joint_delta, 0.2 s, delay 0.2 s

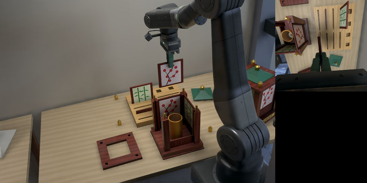R joints -13 24 82 0 73 -74, 530 40 290, 1 0 -100, 100 -6 1, 5. Torso joints 450. Camera -479 452 899, 80 -20 -56, -31 -95 -10

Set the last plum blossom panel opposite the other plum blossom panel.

R426352581502571573495
